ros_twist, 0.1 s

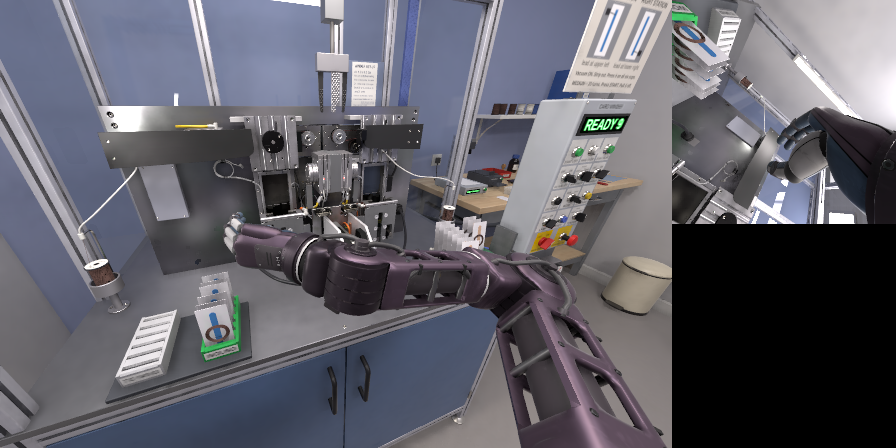R 505 -30 315, 100 -1 0, 1 100 0, 25, tips 13 21 105, 17 59 106, 3 59 105, -11 59 102, -23 61 92. Base. Head -20 26. Camera 137 -34 496, 85 -31 -44, -34 -94 0

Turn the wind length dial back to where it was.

twist: {linear: {x: 0.002, y: 0.006, z: -0.001}, angular: {x: 0.00, y: 0.00, z: 0.00}}
gripper: {position: 0.026}
thumb: {thumb_x: 0.000, thumb_y: 0.000, thumb_z: 0.000}
index: {index_x: 0.000, index_y: 0.000, index_z: 0.000}
middle: {middle_x: 0.000, middle_y: 0.000, middle_z: 0.000}
ring: {ring_x: 0.000, ring_y: 0.000, ring_z: 0.000}
little: {little_x: 0.000, little_y: 0.000, little_z: 0.000}
cmd_vel: {linear: {x: -0.015, y: -0.250}, angular: {z: -0.01}}
head: {pan: 0.00, tilt: 0.00}
